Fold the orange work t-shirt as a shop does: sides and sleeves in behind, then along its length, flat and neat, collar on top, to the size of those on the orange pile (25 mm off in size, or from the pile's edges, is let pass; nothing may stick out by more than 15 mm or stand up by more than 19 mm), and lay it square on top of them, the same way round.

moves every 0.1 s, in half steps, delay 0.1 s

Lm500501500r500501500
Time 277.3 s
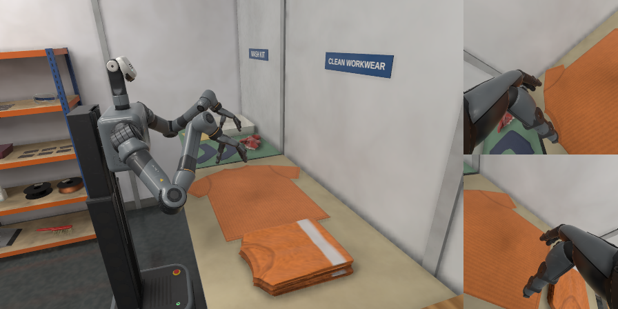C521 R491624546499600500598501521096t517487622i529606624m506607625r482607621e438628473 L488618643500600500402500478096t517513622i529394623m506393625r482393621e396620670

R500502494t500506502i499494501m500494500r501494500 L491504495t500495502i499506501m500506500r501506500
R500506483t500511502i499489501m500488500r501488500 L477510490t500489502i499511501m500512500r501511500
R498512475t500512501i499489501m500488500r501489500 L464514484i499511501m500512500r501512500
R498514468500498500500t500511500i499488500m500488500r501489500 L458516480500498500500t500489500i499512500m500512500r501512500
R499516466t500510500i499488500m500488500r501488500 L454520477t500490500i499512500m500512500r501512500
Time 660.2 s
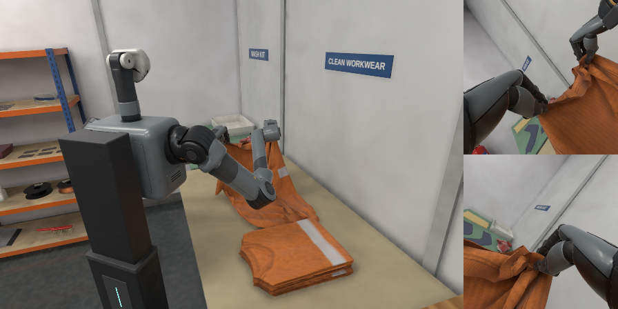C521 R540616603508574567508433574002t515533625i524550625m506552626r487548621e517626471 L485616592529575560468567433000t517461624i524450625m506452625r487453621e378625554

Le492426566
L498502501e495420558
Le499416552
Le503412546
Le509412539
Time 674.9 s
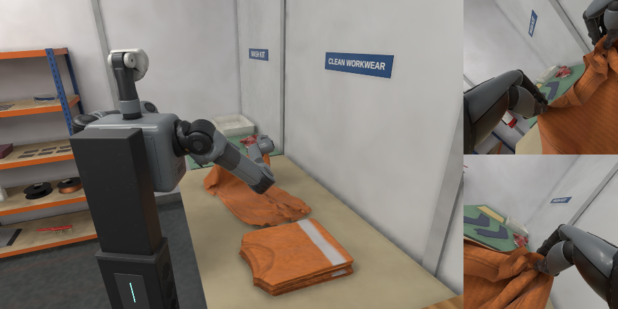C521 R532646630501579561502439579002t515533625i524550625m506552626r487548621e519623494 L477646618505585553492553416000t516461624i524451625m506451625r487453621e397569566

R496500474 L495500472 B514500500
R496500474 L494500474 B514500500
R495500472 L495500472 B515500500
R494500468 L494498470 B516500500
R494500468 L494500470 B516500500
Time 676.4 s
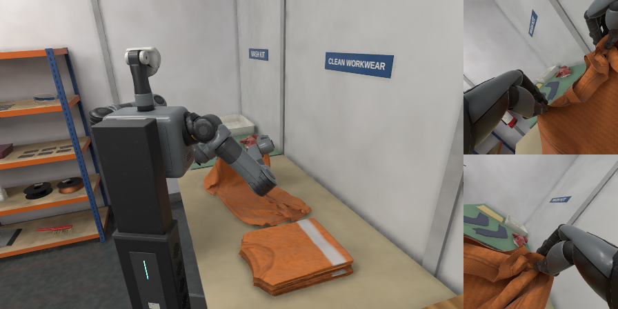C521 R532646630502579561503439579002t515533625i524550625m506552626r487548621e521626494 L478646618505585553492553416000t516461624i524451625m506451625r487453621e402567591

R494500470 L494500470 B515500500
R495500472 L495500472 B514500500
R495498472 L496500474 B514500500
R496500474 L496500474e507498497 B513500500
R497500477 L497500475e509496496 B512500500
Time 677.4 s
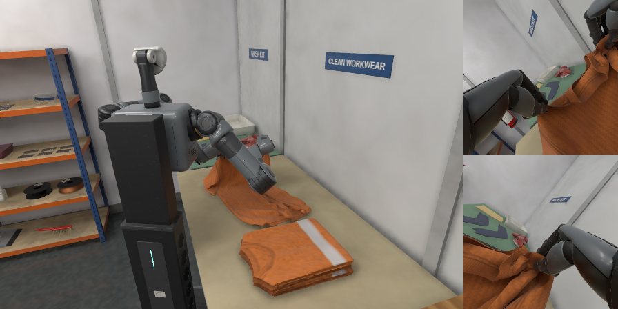C521 R532646630502579561502439579002t515533625i524550625m506552626r487548621e520623494 L478646618505585553492553416000t516461624i524451625m506451625r487453621e406568604

R499498487 L498498486 B506500500
R498498490 L497500488 B505500500
R499498492 L499500492 B504500500
hold
R499500498
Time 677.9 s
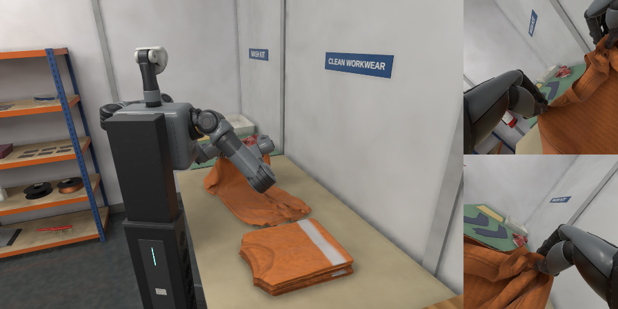C521 R532646630501579561502439579002t515533625i524550625m506552626r487548621e520623494 L478646618505585553492553416000t516461624i524451625m506451625r487453621e407568607

hold
hold
hold
hold
hold
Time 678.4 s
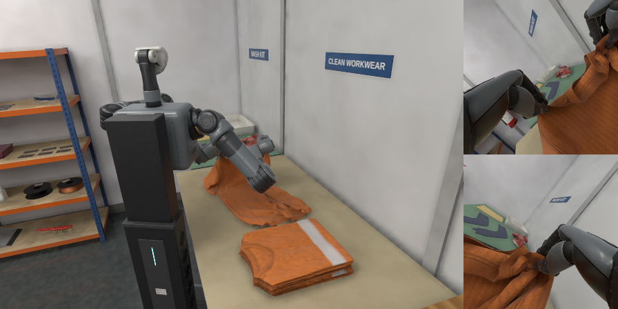C521 R532646630501579561502439579002t515533625i524550625m506552626r487548621e520622494 L478646618505585553492553416000t516461624i524451625m506451625r487453621e407569607

hold
R496520523489500500500 L497520525492500501500
R494540550478498500500 L494542550481498501500
R492546561474498500500 L492550561477498501500
R492546559474498500500 L492550559479498502500e473508513
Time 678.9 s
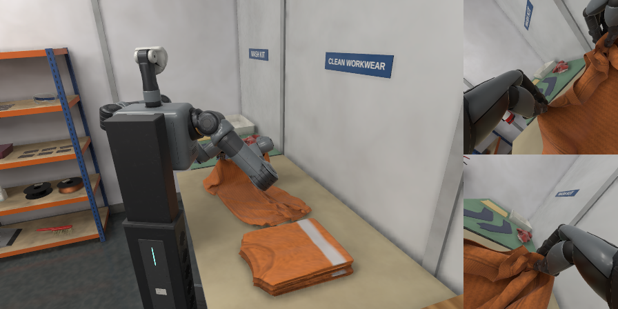C521 R531653638501586551502449586002t515532625i524550625m506552626r487548621e524623505 L477653626504590543492543410000t516461624i524451625m506451625r487453621e403571610

R492544555476496499500 L492544555481498501500e480510510
R492540551478496500500 L494542550481498501500e478512509
R492538549478498500500 L493540548481496501500
R490538551480496499500 L492540549483496500500
R490538549480496499500 L492540549483496500500
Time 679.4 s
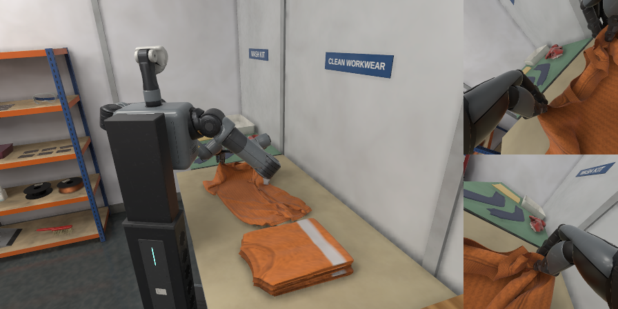C521 R529664651500594533499467594002t515532625i524550625m506551626r487548621e529622521 L475664638501596528494528404000t516461624i524450625m506451625r487453621e399574611

R491536547482496499500 L492538549483496500500
R490534545482496499500i499487495 L492534544485496500500e494516500
R491534542485496500500 L491532542485496500500
R491530542485496500500 L492532540485496500500
R490530540487494499500 L492530540487496499500
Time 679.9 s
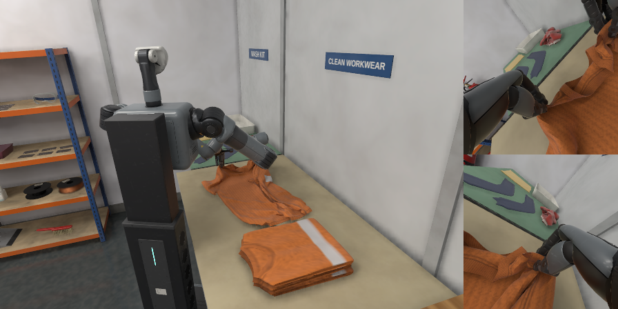C521 R527675662499599517496483598002t515532625i524550625m506551626r487548621e528620541 L473675651500599513498513401000t516461624i524451625m506451625r487453621e396580612

R490528540487494499500 L492530540489496500500
R489528537487494499500 L492528538489494500500
R491524536490494497500 L492526533489492500500
R493522531490494497500 L493522531491494499500
R495512519 L497512519493496499500
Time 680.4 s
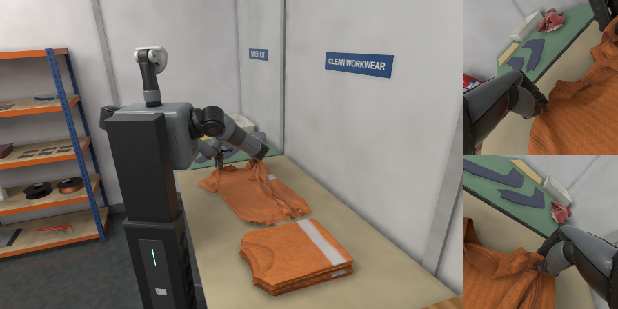C521 R525683673499600505490495599002t515532625i524550625m506551626r487548621e522617558 L471683661500600502504502400000t516461624i524450625m506451625r487453621e397587610

L499504507497498499500
hold
hold
L499498498
hold
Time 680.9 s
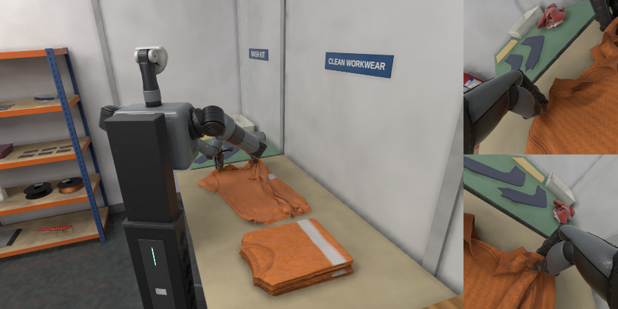C521 R525684674500600503489497599002t515532625i524550625m506551626r487548621e520616563 L471684662500600500505500400000t516461624i524450625m506451625r487453621e398590609

hold
R500500500500498500500
hold
hold
hold
hold
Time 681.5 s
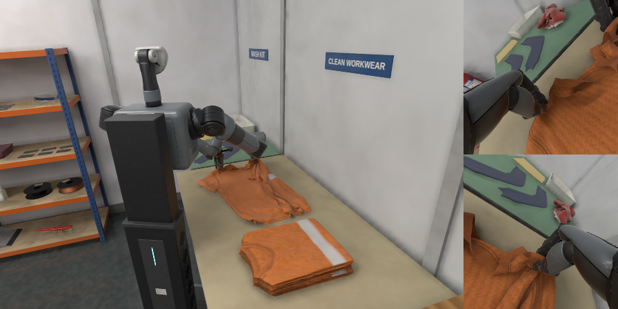C521 R525684674500600503488497599002t515532625i524550625m506551626r487548621e520616563 L470684662500600500505500400000t516461624i524450625m506451625r487453621e398589609

R500502504 L499504503
R499506509 L498510505
R499510513 L496514506
R500510515 L495514504e507504497
R499508513 L495512504
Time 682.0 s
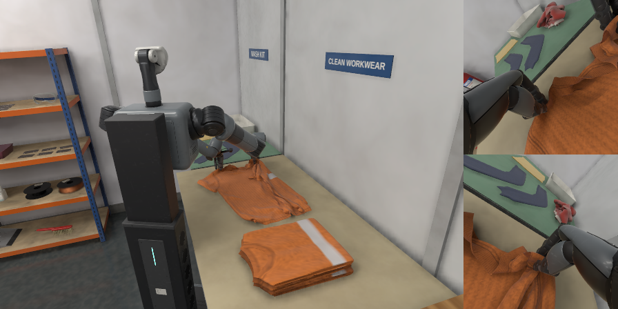C521 R525685676500600503488497599002t515532625i524550625m506551626r487548621e518616565 L470686663500600500505500400000t516461624i524450625m506451625r487453621e398591608

R500506511 L498510505
R499504507
R499502503
hold
hold
hold
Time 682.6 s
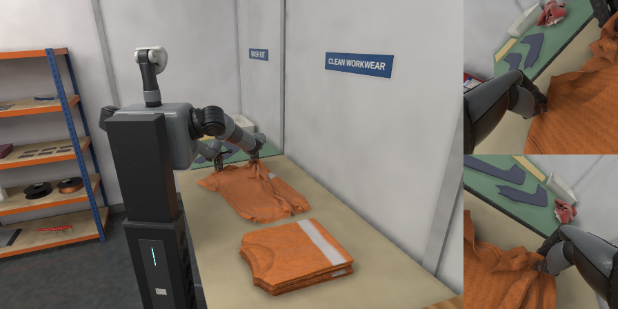C521 R525687678500600503488497599002t515532625i524550625m506551626r487548621e516615569 L469688664500600500505500400000t516461624i524450625m506451625r487453621e399592607

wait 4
Rt504523492i499491496m500494496r500502500 Lt502483493i499509496m500505497r500498500
R501500502t503510497i500505501m500505499r499511501 L499502503503500501500t501497497i501494501m500493499r499489501
R500500504502500499500t502495499i501516501m500515500r498520500 L498502505t501512500i501484501m500485500r498477502
R498500505t501488499i502519499m500518499r498521500 L500500506t501518501i502480501m500482500r498483500
R500500504t500485499i502520499m500515499r499513499 L500498506t500518501i502482500m500486500r499492499
R500500504501500502500t500492500i501509499r499506499 L500500504t500509500i501492499m500490500r499494499
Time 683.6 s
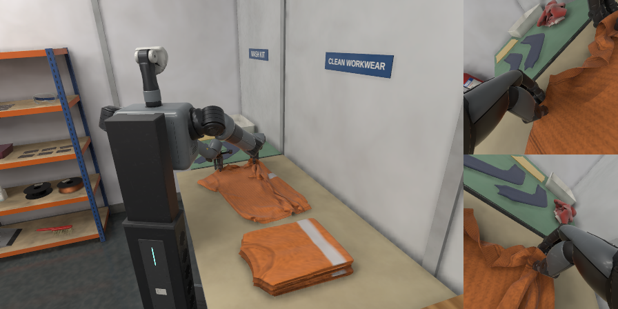C521 R525687679500600504488496599018t517529624i525564625m506564625r486566622e515615569 L469688665500600501505501400016t517470624i525436626m506437625r486434622e399593607

R500500504m500503500 L498500505502500499500m500495500
R500500504502500499500r500501500 L499500507
R500500504i500499500 L499500507
R498502505 L500500506503500501500
R498500512503500501500 L499498509
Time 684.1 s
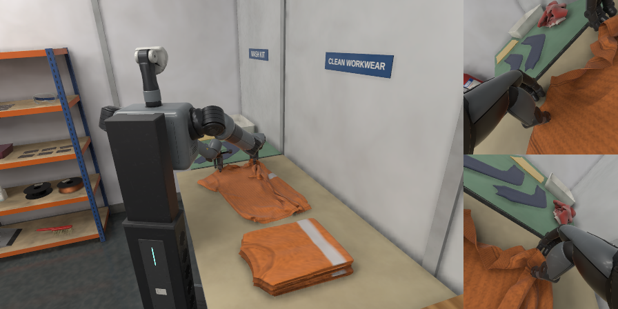C521 R525687680500600505488495599035t517521624i526572625m506572624r485572621e514614571 L469688667500600502505502400034t517479624i526428625m506428625r485428621e400593606

R497500519 L496498512
R497498520 L496498517
R496500521 L498498516502500499500
R497500520 L498496512
R497496520 L497494510
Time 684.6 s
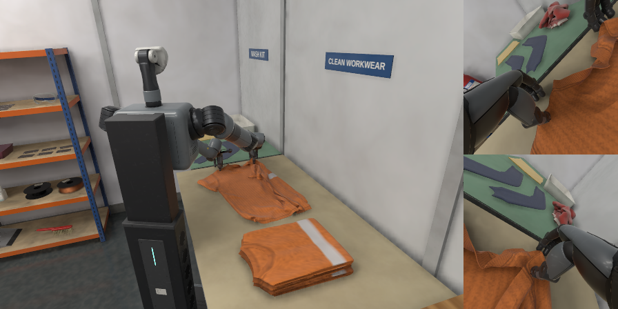C521 R524687685499600506488494599035t517521624i526572625m506572624r485572621e509612577 L468688670500600503505503400034t517479624i526428625m506428625r485428621e400594605

R498490516 L497488510
R496484512 L499482507
R499480509 L498478505
R499478507 L498478505
R499476507 L500478504
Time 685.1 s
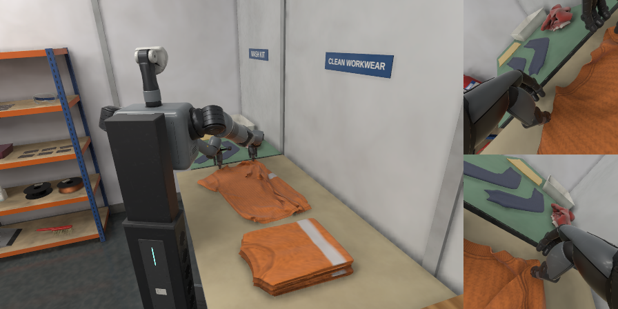C521 R524684689499600506488494599035t517521624i526572625m506572624r485572621e506608582 L468683673500600504505504400034t517479624i526428625m506428625r485428621e399591607

R499478507 L500480504
R499486503 L499488503
hold
R500500500
hold
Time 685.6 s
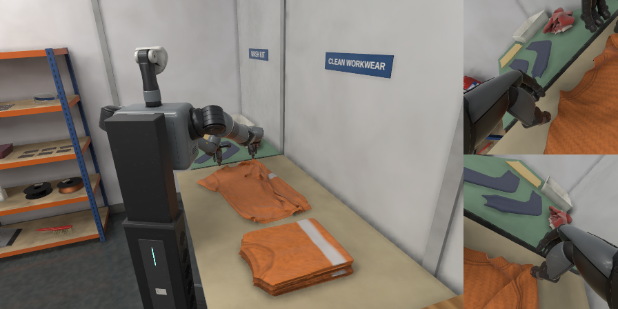C521 R523680690499600506489494599035t517521624i526572625m506572624r485572621e507607581 L468680673500600504505504400034t517479624i526428625m506428625r485428621e398590609

hold
R497482493500504500500t500497500i500503500m500503500r500503500 L493490499500504500500t500502500i500498500m500498500r500498500
R497460486500506500500t500492500i501508500m500509500r499509500 L488480496500508500500t500507500i501493500m500492500r499492500e478468520
R497448477500506500500t500488500i501512500m500512500r499512500 L485472495500512500500t500513500i501487500m500487500r499487500e470460523
R493444471500506500500 L482468492498514501500i501490500e464460523
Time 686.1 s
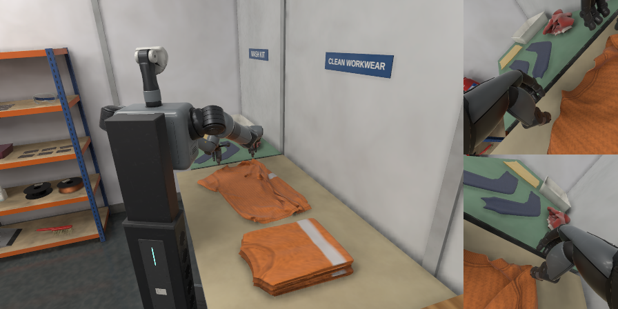C521 R523676689500600506491494599041t517518624i526576625m506576625r485576621e511609577 L466678673500600504502504400039t517481624i526425625m506425625r485425621e395586611

R491442461500508500500 L477468492498514501500t500506500e461458522
R488442453498508501500 L474470489498514501500
R486446443498508501500 L468470485498516501500
R485450435498510501500 L465470482498516501500
R485456424496510501500e540500434 L461472479498516501500
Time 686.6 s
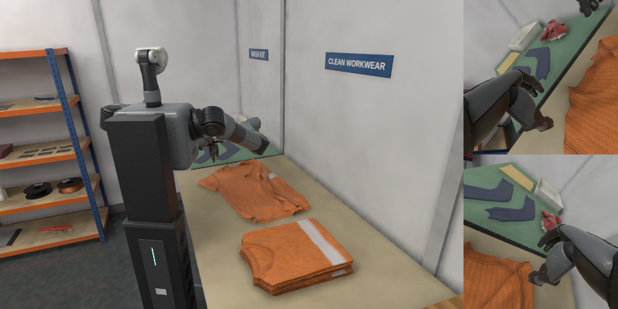C521 R520660678500600506498494600060t517509624i527585625m506585624r484585621e524613562 L460670671500600503488503401060t517491624i527416625m506415625r484415621e384575616

R482462419496510501500 L461476477498518501500
R481468415496510501500 L458480476497520499500
R481474411496510501500 L455484475497518499500
R481480409496510501500 L455486473498518501500e448470499
R481484409496510501500 L456488470498518501500e449474497
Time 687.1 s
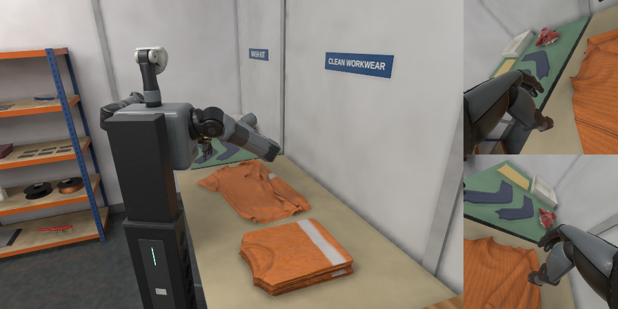C521 R514650653500600504509496600060t517509624i527585625m506585624r484585621e534613538 L448663663500600502469502405060t517491624i527416625m506415625r484415621e366564619

R482488408496510501500 L456492470498518501500e448480495
R483492410496510501500 L456496470498518501500e449480492
R482496412496510500500 L458498471497518499500
R483500414496508500500 L461498473497518499500
R483500421498508501500 L462500474498516501500
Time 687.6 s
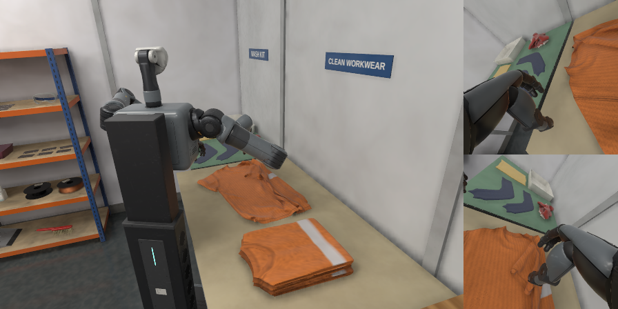C521 R509647631500600503518497598060t517509624i527585625m506585624r484585621e536613522 L437661656500600502455502411060t517491624i527416625m506415625r484415621e354560617

R485502424498508501500 L462502474498514501500
R487504430496508500500 L467502477498514501500
R489504440496508500500 L473502481498512501500
R493504460 L481504486498508501500
R496504478498502501500e486510476 L488502492498506501500
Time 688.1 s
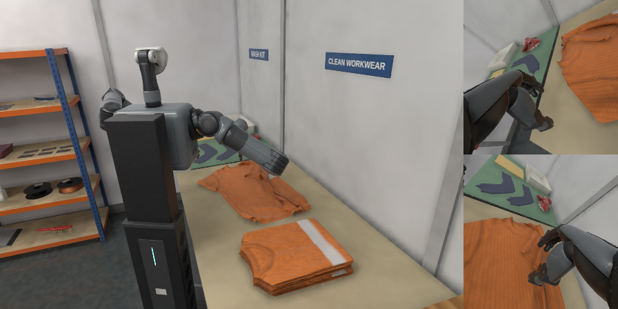C521 R504647610500600501525499597060t517509624i527585625m506585624r484585621e534611503 L427661649500600501442501418060t517491624i527416625m506415625r484415621e343559614

R499502487e479520485 L494502496
R499500492502500499500e449558486 L495500498500502500500
R500496494504500499500e394608489 L492500497500502500500
R497498488502502499500e345628500 L491500495500502500500
R494504481496504500500e335606513 L493500494500502500500
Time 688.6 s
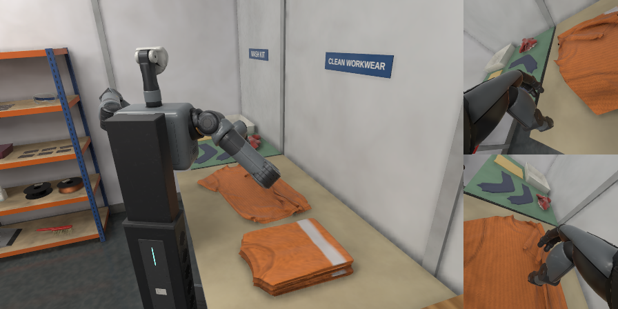C521 R504647607500600503526497597060t517509624i527585625m506585624r484585621e521624499 L426662648500600500440500420060t517491624i527416625m506415625r484415621e341559613

R497506486494502500500e396556514
R499504496e464516508
hold
hold
hold
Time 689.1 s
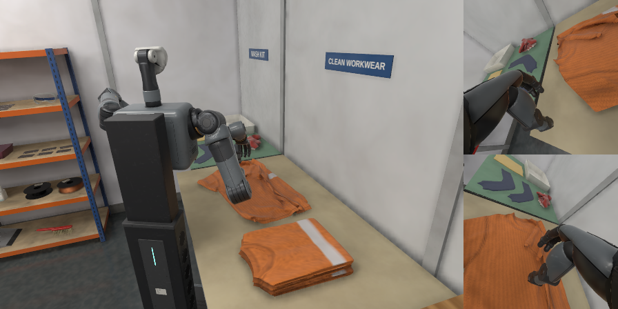C521 R503647605500600500527500596060t517509624i527585625m506585624r484585621e498638501 L425662647500600500439500421060t517491624i527416625m506415625r484415621e340559613

hold
R497498499 L498500501
R498498501
hold
hold
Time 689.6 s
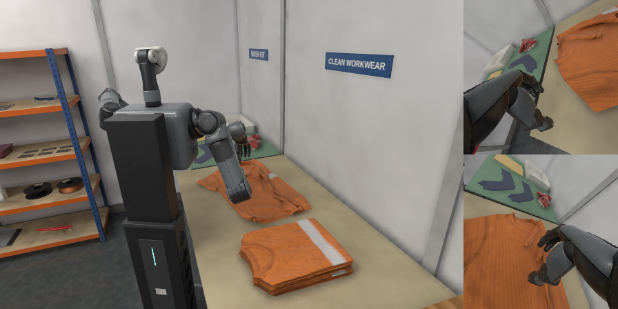C521 R503647605500600500527500596060t517509624i527585625m506585624r484585621e498638501 L425662647500600500439500421060t517491624i527416625m506415625r484415621e340559613

hold
hold
L498500501
L498500501 B500500499
R501500497e464514506 B500500498
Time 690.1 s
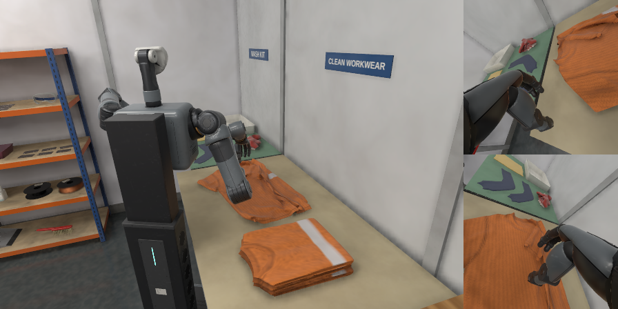C521 R503647605500600500527500596060t517509624i527585625m506585624r484585621e498638501 L425662648500600500439500421060t517491624i527416625m506415625r484415621e340559613

R503500497e454516508 L497500499 B500500496
R503498497500502500500e468510506 L496500500 B500500495
R503498497e477508503 L494500500 B500500494
R505500496e478508504 L494500500500498500500 B500500493
R505500496500502500500e480506504 L491498499 B500500491
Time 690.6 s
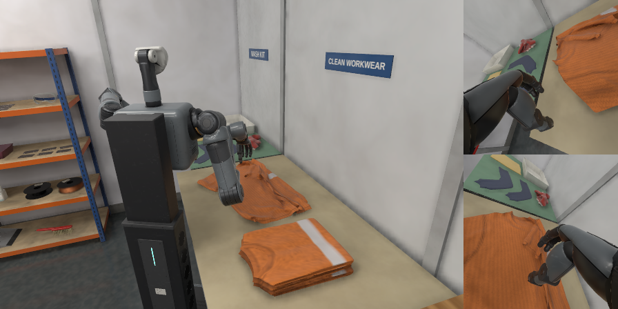C521 R505647603500600500529500596060t517509624i527585625m506585624r484585621e490641502 L425662647500600500438500421060t517491624i527416625m506415625r484415621e341559613

R503500497e480504504 L489498500500498500500 B500500491
R501500497e482504503 L486500502500496500500 B500500490
R501500497e486504503 L483502500500496500500 B500500489
R501500497e486504503 L481500501500496500500 B500500488
R503500497e484504504 L479500502500496500500 B500500488
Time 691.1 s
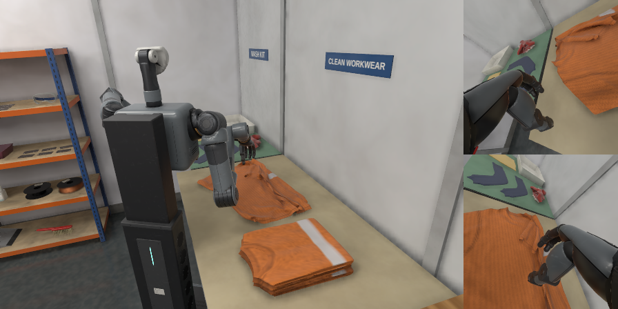C521 R509647598500600500534500594060t517509624i527585625m506585624r484585621e485642501 L427662647500600500437500422060t517491624i527416625m506415625r484415621e342559615

R503500497500502500500e486502503 L478500500500494500500 B500500487
Re485502506 L477500501500494500500 B500500485
R503500497e481502507 L477500501500496500500 B500500484
Re481504507 L475500502500494500500 B500500484
R501500497 L473500502500494500500 B500500483
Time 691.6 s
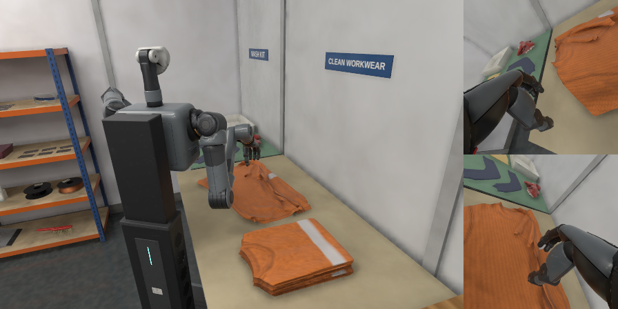C521 R515647592500600500540500592060t517509624i527585625m506585624r484585621e478643498 L428662647500600501437500422060t517491624i527416625m506415625r484415621e342558617

R501500497e489502504 L470500501500494500500 B500500482
R503500497500502500500e483502507 L468500502500494500500 B500500481
Re486502508 L467500503500492500500 B500500481
R501500497 L466500501498492501500 B500500480
Re490500506 L466500501498492501500 B500500480
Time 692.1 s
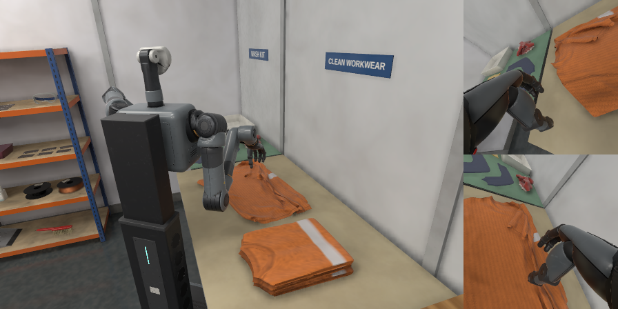C521 R521647584500600501547500588060t517509624i527585625m506585624r484585621e474644495 L429662647500600500437500423060t517491624i527416625m506415625r484415621e343558619

R503500497 L465500503500492500500 B500500479
Re488502507 L462500502500492500500 B500500478
R501498497 L462500502500492500500 B500500477
R501498497500502500500e487500510 L460500503500492500500e474492484 B500500477
Re488500507 L460500503500492500500 B500500477
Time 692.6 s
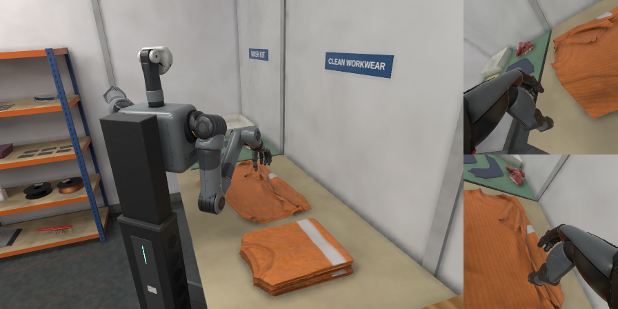C521 R527647574500600501555500583060t517509624i527585625m506585624r484585621e469644493 L429662647500600500436500423060t517491624i527416625m506415625r484415621e344557622

L460498501500492500500 B500500477
L458500502500490500500 B500500476
R501500497e493500505 L456500503500490500500 B500500476
Re490502508 L456500503500490500500 B500500475
L456500503501490502500 B500500475
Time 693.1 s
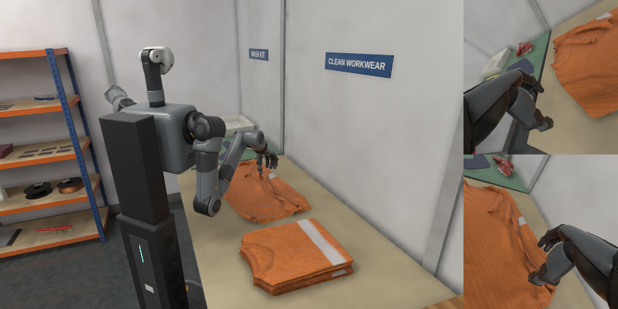C521 R531647565500600501562500578060t517509624i527585625m506585624r484585621e467644490 L430662647500600500436500423060t517491624i527416625m506415625r484415621e344557623

L457500505501490502500 B500500475
L456500503500490500500 B500500475
L453500502498490501500 B500500475
R499500498 L454500503498490501500 B500500475
L454500503500490500500 B500500475
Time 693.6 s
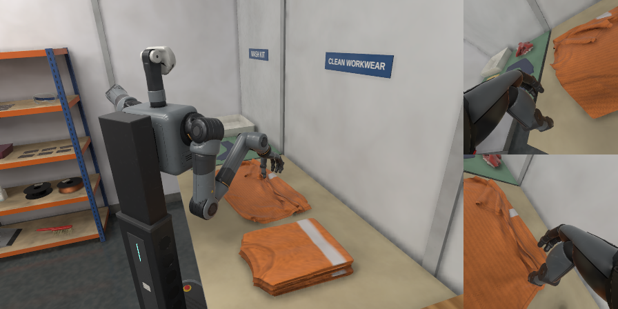C521 R536647554500600501569500572060t517509624i527585625m506585624r484585621e463644486 L430662647500600500436500423060t517491624i527416625m506415625r484415621e345556624

L454500503500490500500 B500500475
L456500503500490500500 B500500476
L456500503500490500500 B500500476
L454500503500490500500 B500500476
L456500503500490500500 B500500476
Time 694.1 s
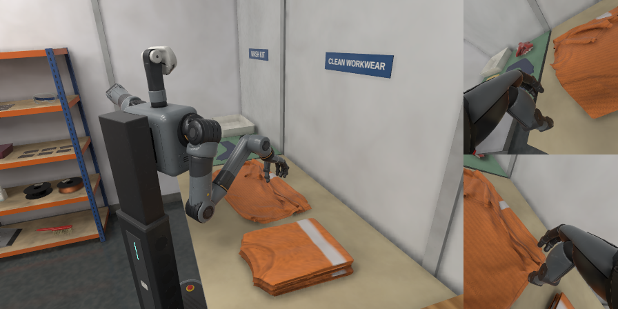C521 R539647542500600501576500565060t517509624i527585625m506585624r484585621e460644482 L430662647500600500436500423060t517491624i527416625m506415625r484415621e346555623

L456500503500492500500 B500500476
R501500502 L456500503500492500500 B500500476
L458500502500490500500 B500500477
R499500503e505500491 L458502502500490500500 B500500478
Re507498486 L458500504500490500500 B500500478
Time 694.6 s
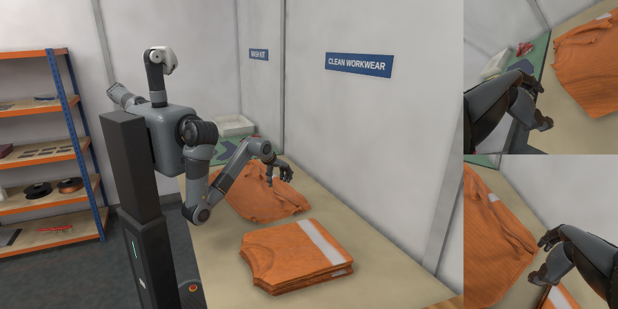C521 R541647532500600500581500558060t517509624i527585625m506585624r484585621e457644478 L430662647500600500436500423060t517491624i527416625m506415625r484415621e348554622

L458500504500492500500 B500500478
R500500500 L460500503500492500500 B500500479
R499500503e507500491 L460500503498490501500 B500500480
R500500504500498500500e511500485 L460500503498490501500 B500500481
Re507498486 L462500502500492500500 B500500481
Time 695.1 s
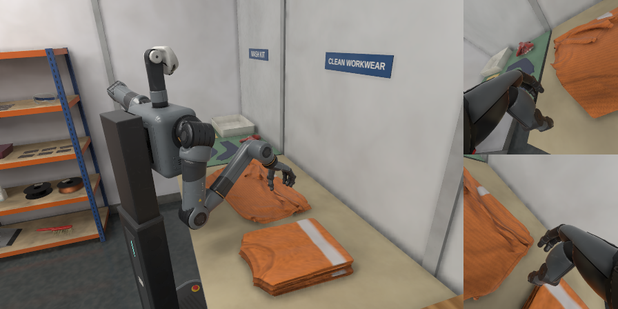C521 R541647522500600500585500552060t517509624i527585625m506585624r484585621e456644472 L429662647500600500437500423060t517491624i527416625m506415625r484415621e350552621

R501500502 L466500501500494500500e476500473 B500500482
Re506498489 L467500503500494500500e479498474 B500500483
R499498503 L467500503500492500500e482496477 B500500484
R499498503e507498486 L467500503501492502500 B500500484
R501500504e507498486 L470500501500494500500 B500500485
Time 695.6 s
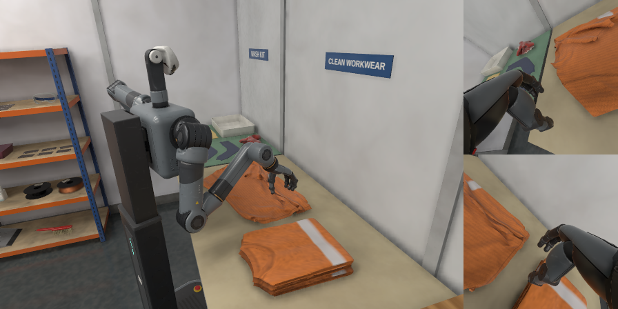C521 R542647515500600500588500547060t517509624i527585625m506585624r484585621e454644467 L428662647500600500437500422060t517491624i527416625m506415625r484415621e351550619

R501500502500498500500e507498486 L472500500500494500500 B500500486
R500500504e507498484 L473500502500494500500 B500500487
Re509498484 L475500502500494500500 B500500488
R500500504e509498484 L477500501500494500500 B500500489
R500500504e509498484 L477500501500494500500 B500500490
